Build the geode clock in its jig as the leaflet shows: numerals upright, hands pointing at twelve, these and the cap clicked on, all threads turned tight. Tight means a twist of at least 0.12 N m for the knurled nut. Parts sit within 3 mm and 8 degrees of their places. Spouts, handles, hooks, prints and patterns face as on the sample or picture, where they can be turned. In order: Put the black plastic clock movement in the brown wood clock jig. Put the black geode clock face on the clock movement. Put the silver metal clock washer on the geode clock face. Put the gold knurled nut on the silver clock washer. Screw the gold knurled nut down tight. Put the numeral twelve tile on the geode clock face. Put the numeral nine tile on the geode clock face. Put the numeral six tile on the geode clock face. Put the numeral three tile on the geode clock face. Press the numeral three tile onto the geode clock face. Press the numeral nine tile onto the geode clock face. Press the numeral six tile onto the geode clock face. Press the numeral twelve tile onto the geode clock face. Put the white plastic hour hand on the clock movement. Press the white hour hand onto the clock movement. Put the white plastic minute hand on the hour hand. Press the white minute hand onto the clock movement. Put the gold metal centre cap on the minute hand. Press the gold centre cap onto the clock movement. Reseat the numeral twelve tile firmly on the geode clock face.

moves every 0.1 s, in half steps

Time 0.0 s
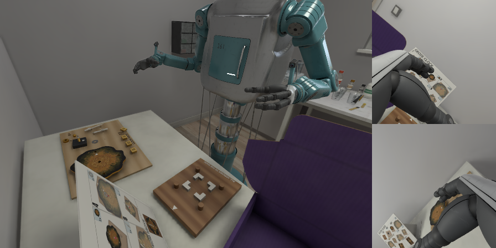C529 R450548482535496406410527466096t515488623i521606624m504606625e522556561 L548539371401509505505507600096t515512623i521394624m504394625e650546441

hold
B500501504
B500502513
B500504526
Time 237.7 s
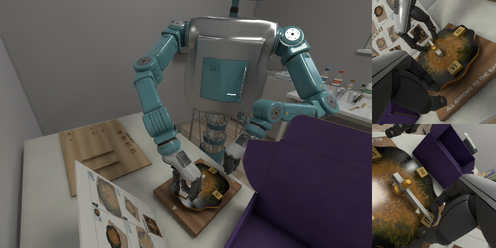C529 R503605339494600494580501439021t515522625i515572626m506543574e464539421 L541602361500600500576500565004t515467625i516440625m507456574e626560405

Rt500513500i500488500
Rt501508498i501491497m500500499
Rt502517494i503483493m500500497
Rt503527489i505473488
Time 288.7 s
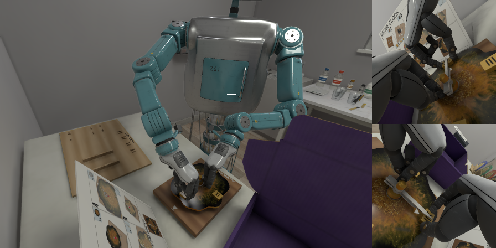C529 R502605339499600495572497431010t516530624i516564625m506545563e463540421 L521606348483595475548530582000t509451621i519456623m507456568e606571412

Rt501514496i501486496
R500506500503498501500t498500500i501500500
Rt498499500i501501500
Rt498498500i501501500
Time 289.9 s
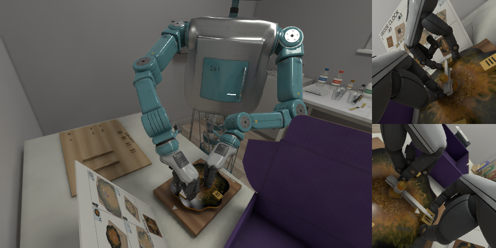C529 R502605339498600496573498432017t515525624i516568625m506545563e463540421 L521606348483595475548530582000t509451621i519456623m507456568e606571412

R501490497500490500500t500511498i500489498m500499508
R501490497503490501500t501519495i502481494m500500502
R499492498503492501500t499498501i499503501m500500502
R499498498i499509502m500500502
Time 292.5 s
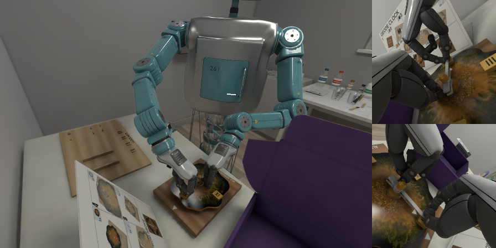C529 R502603339503600494579494439000t516540622i521553624m506543572e464540421 L521606348483595475548530582000t509451621i519456623m507456568e606571412

Rt498488504i491515504
Rt499487503i495509501
R497506499t500485502i499505500
R499500498t500489501i500502499
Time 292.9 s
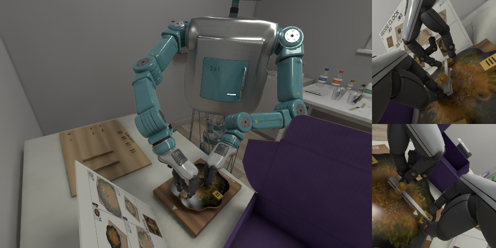C529 R502603339503600494579494439013t515526625i515566626m506544574e464540421 L521606348483595475548530582000t509451621i519456623m507456568e606571412

R498496497i500500499
R500494496t500502500
R501496497t501505499
R501500497
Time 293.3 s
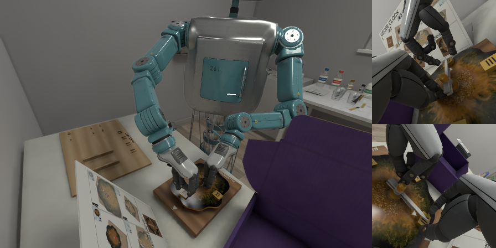C529 R502602339503600494579494439013t515526625i515565625m506544574e463540421 L521606348483595475548530582000t509451621i519456623m507456568e606571412

hold
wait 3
R501500497t500504500i500496500
hold
R499500498t500504500
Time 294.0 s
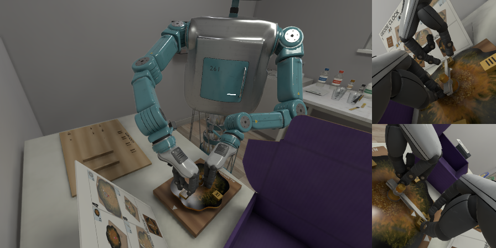C529 R503602339503600494579494439007t515531624i515562625m506544574e463539421 L521606348483595475548530582000t509451621i519456623m507456568e606571412

R499500498t500504500i501496500
Rt500508498i501493498m500500499
Rt500501500i500499500m499500500
R498502497t500506498i500495498m500500499
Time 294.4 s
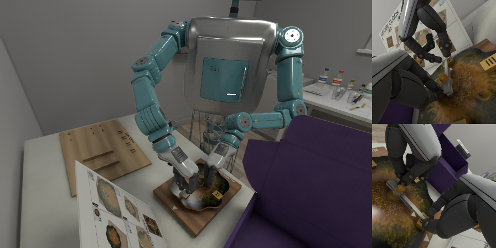C529 R503601339503600494579494439000t515536624i516558624m506544574e463539421 L521606348483595475548530582000t509451621i519456623m507456568e606571412

Rt501515495i502486495m500500497
Rt500501500i500501500m501500500
Rt501506498i501495498m500500499
Rt500491502i499509502m500500502
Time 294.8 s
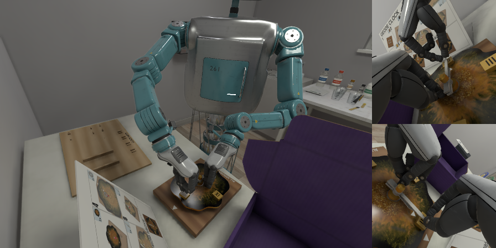C529 R502601339503600494579494439000t516541622i517553623m506544573e463539421 L521606348483595475548530582000t509451621i519456623m507456568e606571412

Ri499508502
hold
hold
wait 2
R501504497
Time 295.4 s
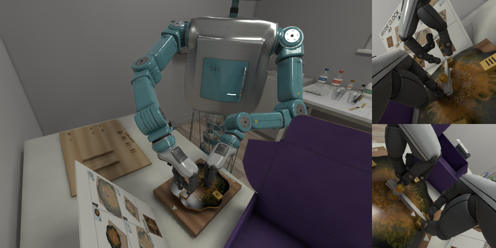C529 R502601339503600494579494439005t516532624i516561625m506544574e463539421 L521606348483595475548530582000t509451621i519456623m507456568e606571412

R499506498
R499508498
R498508497
R498508497
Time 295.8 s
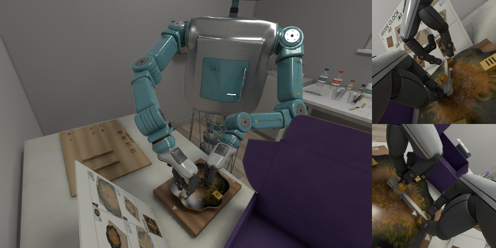C529 R502602339503600494579494439005t516532624i516561625m506544574e463540421 L521606348483595475548530582000t509451621i519456623m507456568e606571412

R499510498
R499512498
R501512497
hold
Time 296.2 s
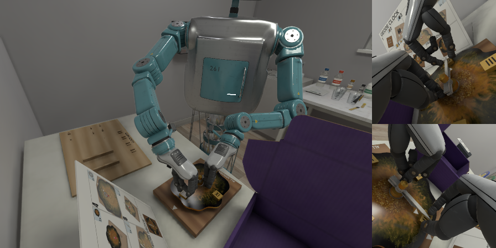C529 R502603339503600494579494439005t516532624i516561625m506544574e464540421 L521606348483595475548530582000t509451621i519456623m507456568e606571412

R499508498t499500500
Rt499500500
hold
Ri499501501
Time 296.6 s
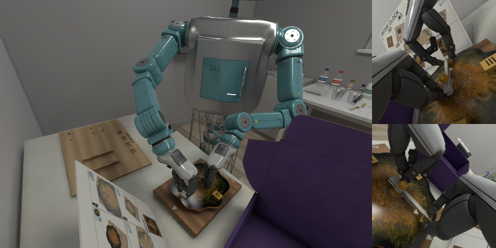C529 R502603339503600494579494439006t515532624i516561625m506544574e464540421 L521606348483595475548530582000t509451621i519456623m507456568e606571412

R499508498500506500500
R499508498500510500500
R499508498501510502500
R499508498503510501500i499502500
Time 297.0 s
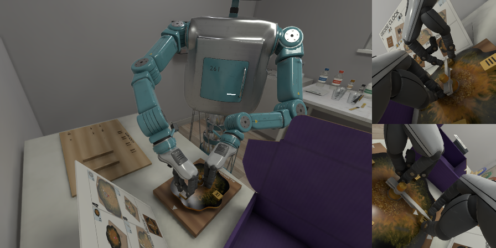C529 R502603339503600494575494434005t515532624i515561626m506544574e462541422 L521606348483595475548530582000t509451621i519456623m507456568e606571412

R497510499502508499500
R497512499
R497516499
R496518500501500502500
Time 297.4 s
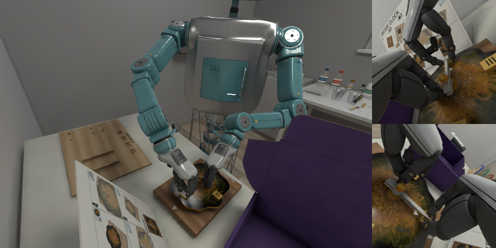C529 R502604339503600493573493432006t515532624i515561625m506544574e461541423 L521606348483595475548530582000t509451621i519456623m507456568e606571412

R496520500t500500501i499502501
R496522500
hold
Ri499503500
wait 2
R496524500t500500499
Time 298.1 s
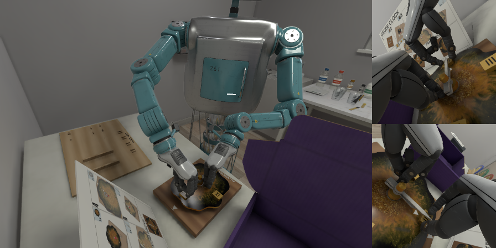C529 R502604339503600493573493432006t515532625i515562625m506544574e461541423 L521606348483595475548530582000t509451621i519456623m507456568e606571412

R496526500t501500499
R496528500
R494532502t500501500
R495534503t500507499i500497500m500500499
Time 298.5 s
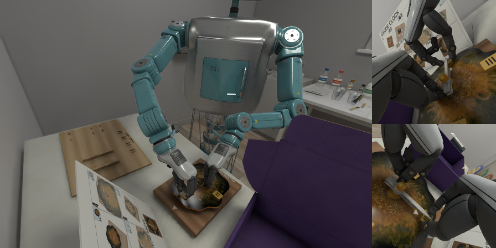C529 R502604339504600492573492432006t515531624i515562625m506544574e462541423 L521606348483595475548530582000t509451621i519456623m507456568e606571412

R495534503i500496499m500500497
hold
Ri501496499m500500497
Rm500500498
Rm500500498
hold
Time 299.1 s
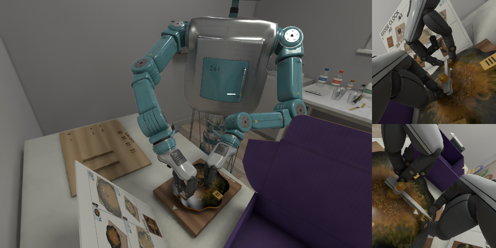C529 R502604339504600492573492432006t515531624i516562625m507544570e461542423 L521606348483595475548530582000t509451621i519456623m507456568e606571412

R495536503
R497538502
R497542502 Lt507501502i499503499
R497544502
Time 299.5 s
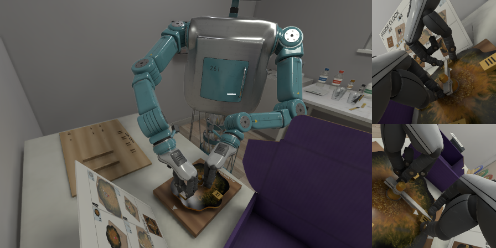C529 R502604339504600492573491432007t516530625i516560624m507544570e462542423 L521606348483595475548531582000t509451621i519456623m507456568e606571412

R495546503
R495548503 Lt507508504i498494502m500500503
Rt500509498 Lm500500504
Lt507508503m500500505
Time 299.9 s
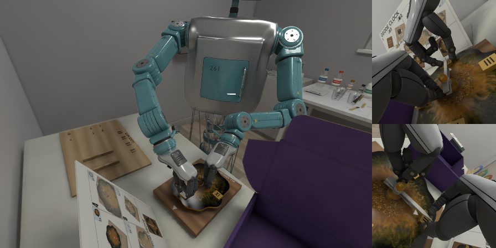C529 R502604339504600492573491432008t516529625i516560624m507544570e463542423 L521606349483595475548531582000t508450621i518454624m507456570e606571412

hold
hold
R495544503 Lt507507503m500500502
R497538502 Li499496501
R497528502 Lt507506503
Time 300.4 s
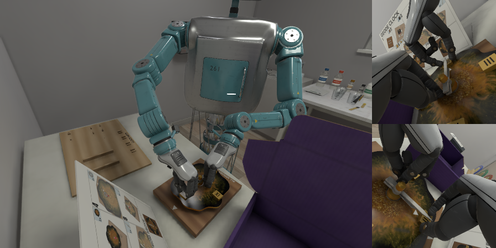C529 R503604339504600492573492432008t516529625i516560624m507544570e463542422 L520606349483595475548531582000t508451621i518454624m507456574e606571412

R497520499 Lt508501502i500501500m500500499
R499514498 Lt508493499i501509497m500500497
R501510497
R501508497 Lm500500497
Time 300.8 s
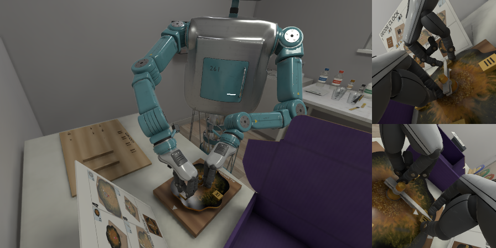C529 R502604339503600493573493432006t516531625i516561624m507544569e462541422 L520606348483595475548530582000t507450621i518455623m507456572e606571412

Ri500496499 Lt508496499i501506498m500500497
Lt508499500m500500497
R499510498 Lt508501501i501504498m500500497
Rt500505499i500497499 Lm500500497
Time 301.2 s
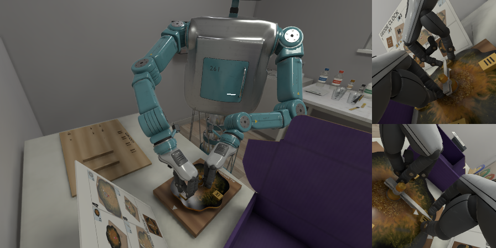C529 R502604339503600493574494433006t515531625i516561625m507544569e462541422 L521606348483595475548530582000t508450621i518456623m506455569e606571412

R498508497t500502500i500499500 L508526497m500501498
R498506497t500499500i500501500 L506522498
Rt500499500i500502500 L504516500
R499502498t500498500i500503500 L503510501
R499496498t500497500i500504501e494490499 L501506502
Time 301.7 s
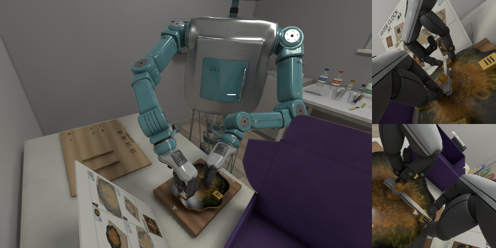C529 R502604339503600494573494432008t516530625i516562624m507544569e462541422 L521606348484596476548529583000t508450621i518456623m506456568e606571412

R500488500t500493500i500507501m500500501 L501500502
R500476500m500500502 L501492502
R500468500i499505500m500499503 L501482502t507506503i498493503m500500501
R500472500m500500502 L500476500m500500503
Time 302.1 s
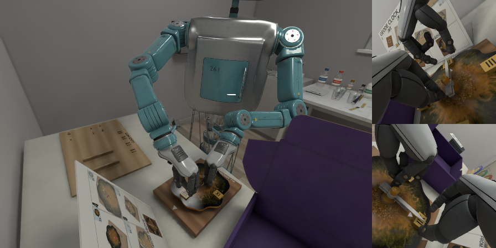C529 R502599338503600494573494432018t515523625i516569625m507544571e459538422 L521604348485596476548528583000t508453622i518457623m506456568e606570412

R500480500m500500502 L500476500m500500505
R500490500m500500502 L499486498
Lm500500503
L500502500
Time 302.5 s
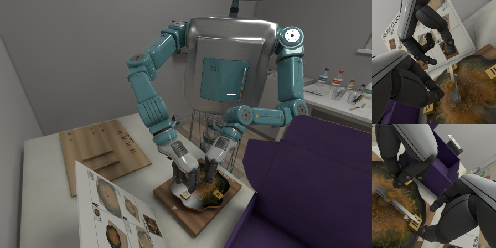C529 R502596338503600494573494432019t515523625i515570625m507543574e458537422 L521600348485596476548528583000t508454623i518455624m506456573e606569411

Lm500500501
Rt500501500 Li500494502m500500501
Lt507504501
R501500502 Lt506504501
R502500503 L500502500t506505501i500494502
Lt505505502
